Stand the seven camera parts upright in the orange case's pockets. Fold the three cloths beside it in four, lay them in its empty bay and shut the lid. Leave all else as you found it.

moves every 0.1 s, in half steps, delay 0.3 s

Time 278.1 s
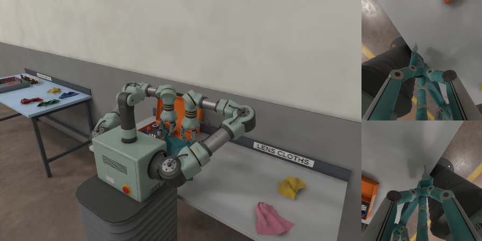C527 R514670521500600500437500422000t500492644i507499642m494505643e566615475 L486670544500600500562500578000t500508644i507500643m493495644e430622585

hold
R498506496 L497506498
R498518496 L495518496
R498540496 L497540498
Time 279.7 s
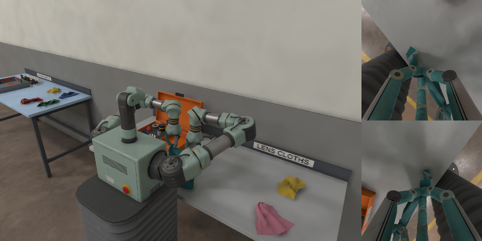C527 R522697531500600500437500422000t500492644i507499642m494505643e570632481 L494697554500600500562501578000t500508644i507500643m493495644e433640589

R538562548 L538562548
R540562550 L540562550
R541562551 L540562550
R540562550 L540562550
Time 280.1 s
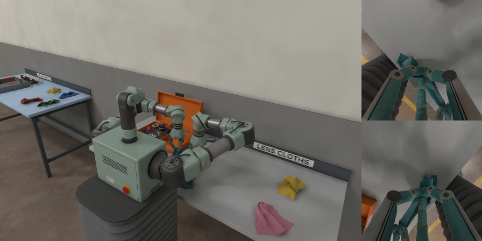C527 R527707538500600500437500422000t500492644i507499642m494505643e570637483 L499707561500600499562501578000t500508644i507500643m493495644e435645590

R540560550 L538560551
R540560550 L538560551
R541560551 L540560550
R540560550 L540558550
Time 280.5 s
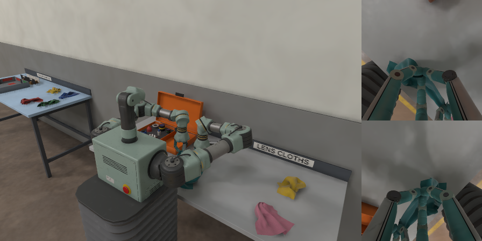C527 R535718547500600500437500422000t500492644i507499642m494505643e569645488 L506718570500600499562501578000t500508644i507500643m493495644e439653589

R541556548 L540556550
R538548546 L537548547
R535540543 L535540543
R532532541 L532534541
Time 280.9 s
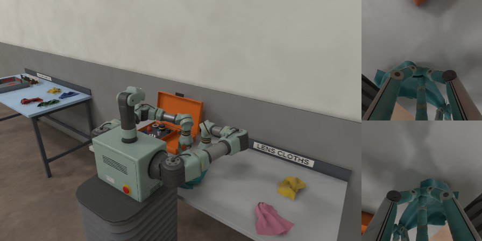C527 R541728555500600500437500422000t500492644i507499642m494505643e567652492 L512728578499600499562501578000t500508644i507500643m493495644e444659586

R532530541 L532530541
R533528539 L530528539
R533526539 L532526541
R533526539 L532526541
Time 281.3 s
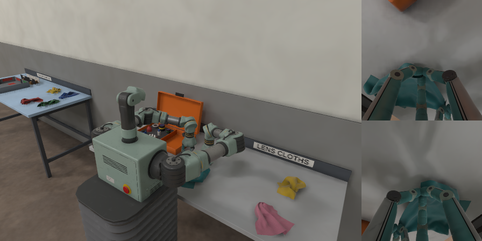C527 R547735562500600500437500422000t500492644i507499642m494505643e563657496 L518735585500600499562501578000t500508644i507500643m493495644e449663583

R530524539 L530526539
R525522533 L527522534
R520516526 L520516526
R513508516 L512508514
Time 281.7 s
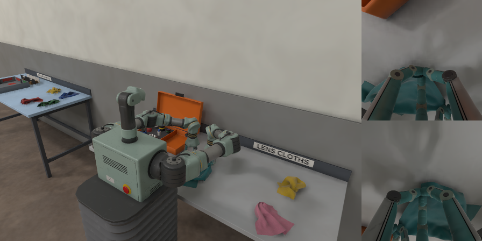C527 R552739569500600500437500422000t500492644i507499642m494505643e559661501 L524740592500600499562501578000t500508644i507500643m493495644e456666579

hold
hold
hold
hold
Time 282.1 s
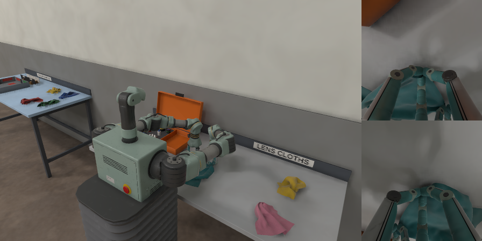C527 R556742573500600500437500422000t500492644i507499642m494505643e556663505 L527742596500600499562501578000t500508644i507500643m493495644e461668575

R498502499 L497502498
R498506499 L497506498
R497510498 L497508498
R497510498 L497510498
R498510496 L497510498
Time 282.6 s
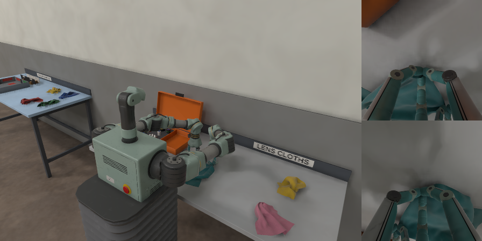C527 R556743573500600500437500422000t500492644i507499642m494505643e555664505 L527743596500600500562500578000t500508644i507500643m493495644e461668575

R500508497 L497510498
L496504499
R502502497t500509495i487497493m512491492 L493500502t500491495i487503492m514509491
R502498497t500507496i490499495m509492494 L493498505t500494497i490501495m510507494
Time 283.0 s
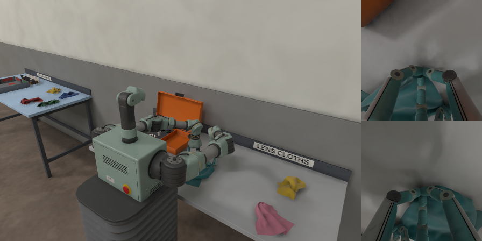C527 R556745573500600500437500422000t500492644i507499642m494505643e555665505 L527745596500600500562500578000t500508644i507500643m493495644e461670574

R504498495t500506497i491499496m508493495 L493498505t500495497i492501496m509506495
R505498497t500503498i495501498m505495497 L493498505t500497499i495499498m506504497
R507498495t500496501i503505502m497500501 L495498503t500504501i502495502m498499501
R507498495t500492502i508508503m492503502 L493498505t500508502i507492503m493496502
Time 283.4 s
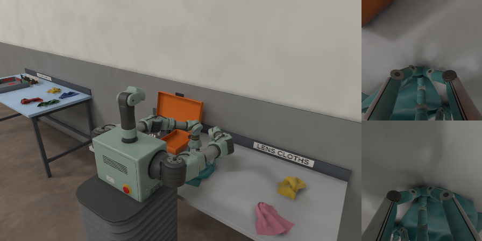C527 R556745573500600500437500422000t500491644i507499643m494505644e555665505 L527745597500600500562500578000t500509644i507500643m493495644e461670574

R507496495t500492503i508509504m490504503 L493498505t500508502i508492503m492496502
R505496497t500492502i508508503m490505503 L493500505t500508501i509492502m489495502
R505498497t500493501i506506502m492504502 L493500505t500506501i505496501m490495502
R505500497t500493500i507506501m492504501 L495500503t500508501i505496501m489494502
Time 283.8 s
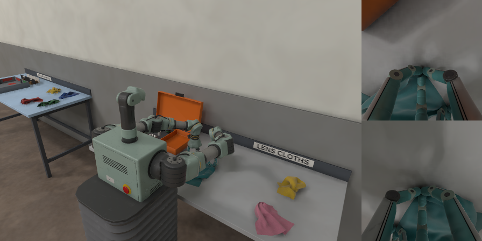C527 R557745573500600500437500422006t500488645i510503644m491506645e555666505 L527745598500600500562500578006t500512645i510497645m491494645e462670574

R505500497t500497500i507504501 L493500502t500508501i505497501m489494502
R504500495t500497500i509505501m492504500 L493500502t500509501i506496501m489494502
R504500495t500497500i509505501m492504500 L493502502t500508500i507496500m489494501
R504500495t500496500i509504501m492504500 L495502503t500507500i507496500m490495501
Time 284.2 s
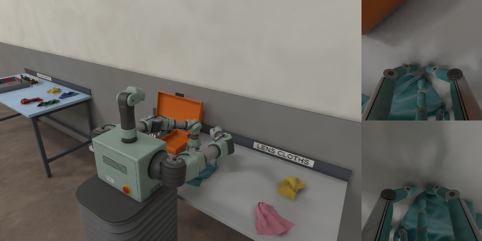C527 R559745573500600501437500422027t500478647i517511646m482511647e555665505 L526745599500600500562500578026t500521646i518490646m482489646e462670574

R505500497t500496500i509504500m493504500 L495502503t500505499i508496499m490495501
R507500495t500496500i509504500m494503500 L495502503t500502500
R507500495t500495500i509504500m497502500 L493502502t500501500i505498500m492496501
R505500497 L493502502t500499500i500500501
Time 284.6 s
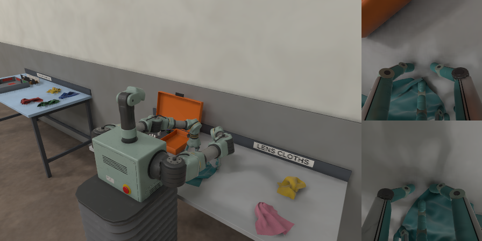C527 R560745573500600500437500422039t500475647i523515646m475515646e555665505 L526745600500600500562500578042t500530647i523486647m474485646e461670574

R505500497t500496500i507503501m497501501 L493502502t500502500i501499500m493496501
R505500497t500497500 L493502502
R505498497t500496500m495502501 L493502502t500504500i503499500m494496501
R507500495i501500500 L494502501
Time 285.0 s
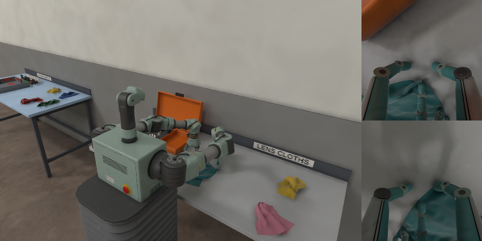C527 R561745573500600500437500422052t500469647i531519646m471517646e555666505 L525745601500600500562500578052t500532647i529483647m468482646e462670574

R505500497i499499500m496501500 L495502503m496498502
Lm498498502
Ri497498500m499500500 Lm499499502
R500500497m500499500 L495502496m500500501
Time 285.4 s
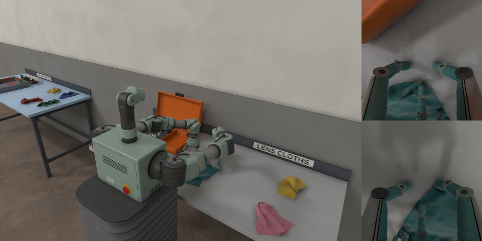C527 R562745572500600500437500422060t500465647i535520647m467519647e555666504 L525745602500600500562500578058t500536647i531482646m465480646e462670574

Ri497498500m501499500 Lm501501501
Ri497498500 Lm502502501
Rm502499500 Lm503502501
R498498499m502499500
R498494499m503498500 L496498499m503502500
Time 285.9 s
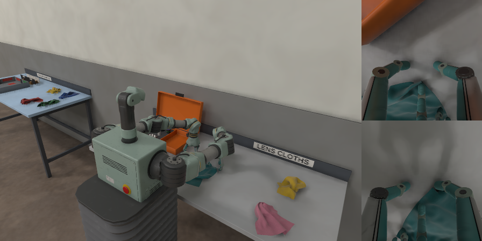C527 R563745572500600500437500422058t500464647i532518647m466519646e555666504 L525745603500600499562500578059t500536647i531482646m465480647e462670574

R498486499 L496490499m504502500
R497472498m503499500 L496478499
R498460496t500496500i504502500m498502500 L495462496t500504500i504498500m499499499
R495450493t500488500i511507500m489507500 L494450495t500513500i511493500m489494499
R495446491500498500500t500480500i518511500m482511500 L491444493501502498500t500521500i518489500m482489499
R489442481500496500500t500482500i517510500m483510500 L483442486500504500500m483490500
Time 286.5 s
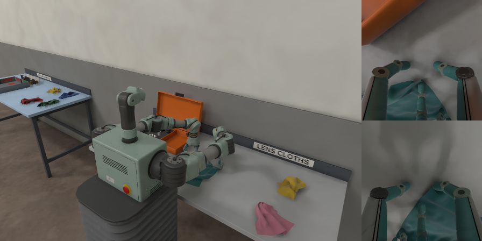C527 R563743572500600500437500422055t500464647i530517647m469517646e556664504 L525744603500600499562501578056t500536647i531482646m469482647e461668575

R487436474500492500500 L475436480500508500500i510494500m489494500
R480424464500490500500 L466426473500510500500
R475414454500488500500 L458414466500512500500
R473404448500486500500 L452404461500514500500t500501500
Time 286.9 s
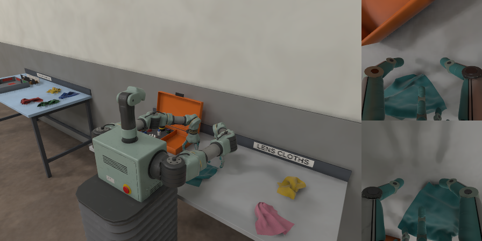C527 R562735571500600500438500421094t500445647i547527647m453527647e559658501 L524735602500600500563500578094t500556647i548472647m453472647e457663579

R471402443500486500500 L450400460500514500500e446442529
R472402445499486502500 L452402461499514502500e450444521
R474408446497486500500 L453408463499514502500
R478420454497488500500 L459420468499512502500
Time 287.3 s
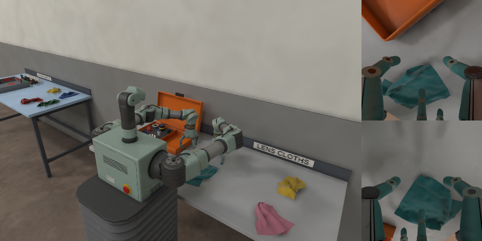C527 R559723565500600501444501417100t500442647i550529647m450529647e565647494 L518723597500600501568499573099t500558647i550471647m450471647e447653585

R480434461498490499500 L467434474500510500500
R485452470500492500500 L475452480
R488466480 L483466486500504500500
L489480491
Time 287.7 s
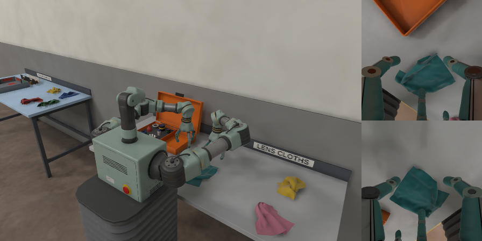C527 R555709557500600500450500414100t500442647i550529647m450529647e568638487 L511709592500600501573499568100t500558647i550471647m450471647e440645588

L494488495499502502500
R498494496
hold
hold
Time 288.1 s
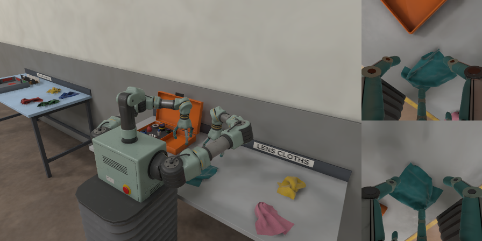C527 R554704554500600501452501412100t500442647i550529647m450529647e569636485 L509704590500600501575499567100t500558647i550471647m450471647e438642588

hold
R498500499t500505500i497498500m504498500 L498500493500498500500t500495500i497502500m503502500
R499502502t500513500i490494500m510494500 L500504487500492500500t500487500i490506500m510506500
R499508507500502500500i490494500m510494500 L502510476500484500500t500488500
R500514510i490494500m510494500 L503514464500476500500i490506500m510506500
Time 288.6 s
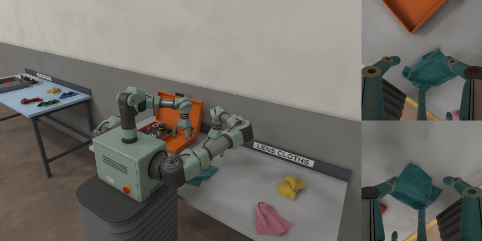C527 R554704554500600500452500412100t500443647i550529647m450529647e569636485 L509704590500600500575500566099t500558647i550471647m450471647e438642588

R500522513500504500500t500508500i490494500m510494500 L506522451501468498500t500492500i490506500m510506500
R502528517500506500500t500510500i490494500m510494500 L506526441501462498500t500492500i493504500m507504500
R503534522500508500500t500505499i494497499m505497499 L507530434498456499500t500495499i494503499m506503499
R503540525500508500500t500503500i498499500m502499500 L508530429498452499500t500498500i497501500m503501500
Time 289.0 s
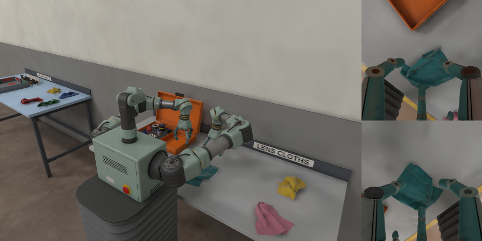C527 R554705555500600500451500413075t500455647i540523647m461523647e568637486 L509706586500600500569500572075t500546647i539477647m460477647e439644588

R505548529500508500500t500505499i495498499m504497499 L509532428498452499500t500498499i497502499m504502499
R505552535500510500500t500511498i488493497m512493497 L509532428500452500500t500491498i489506497m511506497
R506558538500510500500t500503500i497498500m503498500 L509532428500452500500t500499500i499501500m501501500
R506558538500512500500t500498501i502501501m498501501 L509532428500450500500t500494499i492505498m508505498
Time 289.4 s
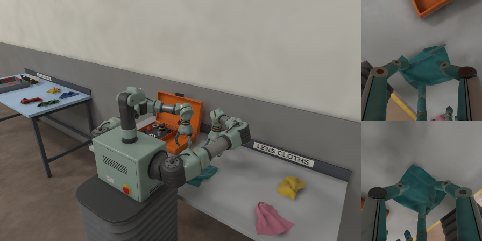C527 R555711559500600500448500415059t500462647i532519646m468519646e567641490 L511710577500600500550500586061t500539646i533481646m467481647e441649587

R506560538500510500500t500495501 L509532428500450500500t500501502i504498502m496498502
R506558538501510498500 L507532427500450500500t500500501
R505556535501510498500 L509532428500452500500t500502501
R504552534501510498500 L507534427500452500500
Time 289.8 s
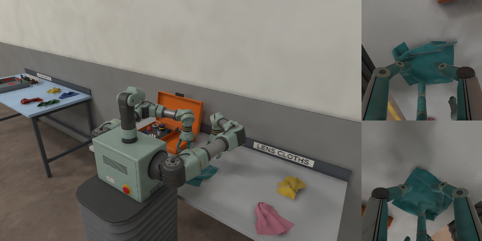C527 R556720565499600500443499418050t500466647i528516646m472516646e563648497 L513716566500600500526500597047t500534645i527485645m474485645e446654586

R503546528500510500500 L509532428498452499500
R501540524500508500500 L507532427498450499500
R502536517 L509532428498450499500
R500530513501504498500 L509532428500452500500
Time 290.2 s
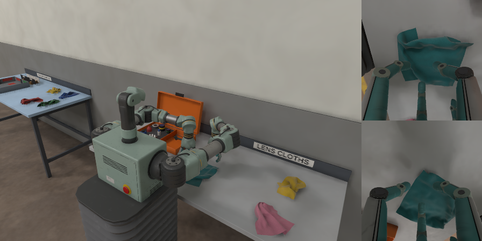C527 R557729571500600500439499421054t500465647i530517647m470517646e558655502 L514721555500600500500500600054t500535647i531482647m470483647e451661583

R499528507 L509534428500452500500e537554466
R499526504 L509532428500452500500e536554465
R499524502 L509532428500452500500
R498526499 L508532432500452500500
